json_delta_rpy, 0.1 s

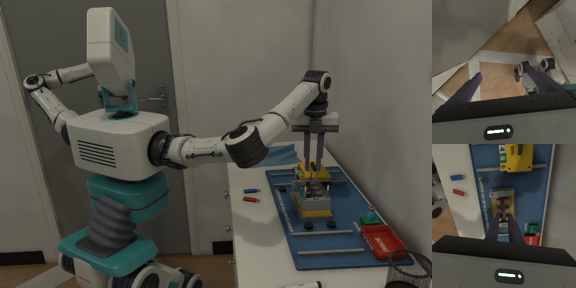R 231 -607 150, 1 0 -100, 33 -94 0, 21. L 334 338 158, 0 0 -100, 0 -100 0, 128. Base. Camera -716 -867 610, 79 50 -37, 52 -85 -6

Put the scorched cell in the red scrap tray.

{"right": {"position": {"x": -5.3, "y": -2.0, "z": 0.2}, "rotation": {"roll": 0.0, "pitch": -0.1, "yaw": 3.3}}}
